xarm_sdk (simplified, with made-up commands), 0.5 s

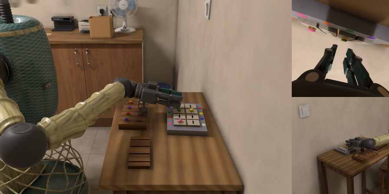R 794 69 87, 94 28 -20, -28 96 0, 30. Camera 1008 -863 571, -31 84 -45, 94 35 0
arm.set_servo_cartesian([794.2, 69.4, 86.8, -180.0, 78.3, -163.6])
arm.set_gripper_position(225)

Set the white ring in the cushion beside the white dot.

arm.set_servo_cartesian([754.5, 72.3, 95.7, -179.8, 58.8, -163.3])
